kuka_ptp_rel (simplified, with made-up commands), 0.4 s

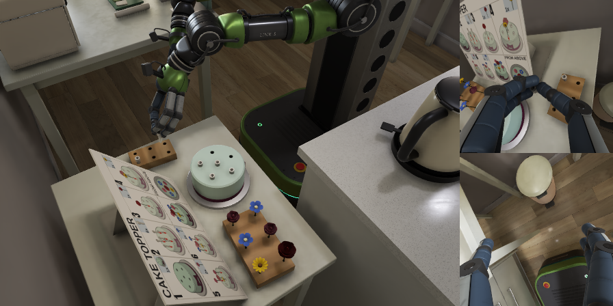R joints -3 -8 92 54 -54 90, 512 -112 28, 36 13 -92, -36 -89 -27, 126, tips 0 -75 146, 12 74 147, -12 74 147. L joints -17 9 86 -2 -53 96, 663 145 124, 64 50 -59, 25 -86 -45, 0, tips 0 9 145, 12 -5 145, -12 -12 147. Torso joints 560. Base. Camera 830 725 730, -34 -55 -77, -85 53 0

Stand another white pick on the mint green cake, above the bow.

R: PTP_REL {A1 0.00, A2 0.04, A3 -0.05, A4 0.00, A5 0.00, A6 0.01}
L: PTP_REL {A1 6.59, A2 -11.15, A3 13.38, A4 4.66, A5 -2.23, A6 -7.04}
L: SET_thumb({thumb_x 0.0, thumb_y 4.0, thumb_z 1.7})
L: SET_index({index_x 0.0, index_y -3.2, index_z 1.0})
L: SET_middle({middle_x 0.0, middle_y -4.3, middle_z 2.0})
